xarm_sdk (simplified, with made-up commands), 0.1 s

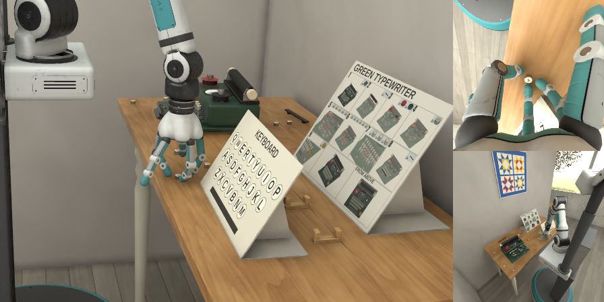R 343 -245 14, 0 0 -100, 82 -57 0, 29, tips 0 -24 146, 107 -35 134, 13 18 146, -12 17 146, -107 -34 134. Base. Camera 26 -1667 580, 27 90 -33, 96 -27 7
arm.set_servo_cartesian([342.9, -245.5, 14.5, -179.8, 0.1, 55.0])
arm.set_gripper_position(154)
arm.move_thumb(0.0, -23.8, 146.3)
arm.move_index(107.4, -34.8, 134.0)
arm.move_middle(12.9, 17.7, 146.2)
arm.move_ring(-12.3, 17.2, 146.3)
arm.move_little(-106.7, -34.4, 134.4)
base.move(0.0, 0.0, 0.0)

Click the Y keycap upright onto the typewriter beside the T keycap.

arm.set_servo_cartesian([342.8, -245.0, 14.8, -179.8, 0.1, 51.0])
arm.set_gripper_position(164)
arm.move_thumb(0.0, -24.8, 146.3)
arm.move_index(111.8, -36.6, 129.7)
arm.move_middle(12.7, 18.1, 146.3)
arm.move_ring(-12.9, 17.4, 146.7)
arm.move_little(-112.7, -36.4, 129.4)
base.move(0.0, 0.1, 0.0)
